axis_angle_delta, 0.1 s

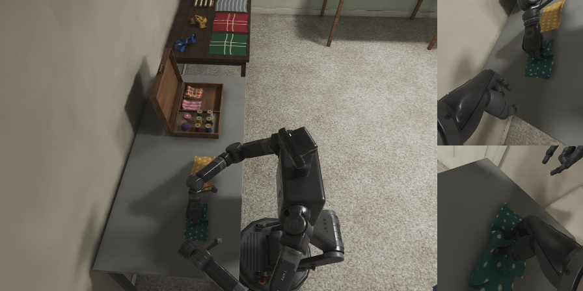R 473 47 815, 0 -1 -100, 2 100 -1, 6, tips 15 31 124, 15 62 125, 7 43 73, -9 40 64, -21 39 58. L 460 279 951, -1 -1 -100, -71 71 0, 22, tips 15 -21 124, 15 -73 125, 6 -43 74, -10 -40 66, -21 -39 60. Base. Camera 286 742 2336, 6 -62 -78, -100 -7 -2

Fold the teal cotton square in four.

right position: 0.0 0.0 -0.2; rotation: -0.90 0.43 0.00 0.1; gripper: 0.7; thumb: 0.0 0.1 0.0; index: 0.0 0.0 0.0; middle: 0.0 0.0 0.0; ring: 0.0 0.0 0.0; little: 0.0 0.0 0.1
left position: 0.0 0.0 0.0; gripper: 2.0; thumb: 0.1 -0.3 0.0; index: 0.0 0.3 0.0; middle: 0.0 0.0 0.0; ring: 0.0 0.0 0.0; little: 0.0 0.0 0.0
base: 0.0 0.0 0.0
